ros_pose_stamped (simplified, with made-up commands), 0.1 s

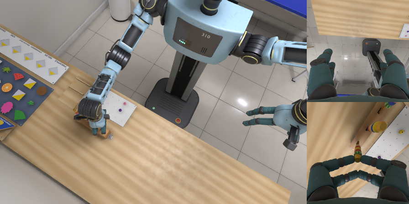R 586 -218 163, 0 0 -100, -85 -53 0, 8, tips 19 -12 109, 19 12 108, -19 6 107, -19 -5 107. L 404 342 518, 0 0 -100, 0 -100 0, 112, tips 19 66 131, 19 -66 131, -19 -66 131, -19 66 131. Base. Camera 716 68 1078, -36 -12 -93, -47 88 6
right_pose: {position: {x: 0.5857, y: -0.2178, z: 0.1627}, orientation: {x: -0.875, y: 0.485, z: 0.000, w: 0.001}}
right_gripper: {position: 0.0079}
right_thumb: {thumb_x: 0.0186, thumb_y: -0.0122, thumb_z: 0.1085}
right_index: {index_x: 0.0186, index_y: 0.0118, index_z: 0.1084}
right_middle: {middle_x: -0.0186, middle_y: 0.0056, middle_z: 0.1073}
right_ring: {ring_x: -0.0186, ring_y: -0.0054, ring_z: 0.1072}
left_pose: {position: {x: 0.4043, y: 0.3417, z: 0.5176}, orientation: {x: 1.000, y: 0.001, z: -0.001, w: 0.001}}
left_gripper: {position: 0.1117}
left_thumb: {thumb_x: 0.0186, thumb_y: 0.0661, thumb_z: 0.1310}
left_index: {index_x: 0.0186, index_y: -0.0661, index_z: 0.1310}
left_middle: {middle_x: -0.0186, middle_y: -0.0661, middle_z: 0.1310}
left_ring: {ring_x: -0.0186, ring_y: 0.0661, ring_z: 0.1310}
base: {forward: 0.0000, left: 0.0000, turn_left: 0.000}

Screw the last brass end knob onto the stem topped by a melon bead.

right_pose: {position: {x: 0.5853, y: -0.2180, z: 0.1622}, orientation: {x: -0.879, y: 0.477, z: 0.001, w: 0.001}}
right_gripper: {position: 0.0000}
right_thumb: {thumb_x: 0.0186, thumb_y: -0.0102, thumb_z: 0.1075}
right_index: {index_x: 0.0186, index_y: 0.0099, index_z: 0.1074}
right_middle: {middle_x: -0.0186, middle_y: 0.0036, middle_z: 0.1063}
right_ring: {ring_x: -0.0186, ring_y: -0.0034, ring_z: 0.1062}
left_pose: {position: {x: 0.4043, y: 0.3418, z: 0.5175}, orientation: {x: 1.000, y: 0.001, z: -0.001, w: 0.001}}
base: {forward: -0.0001, left: 0.0000, turn_left: 0.000}
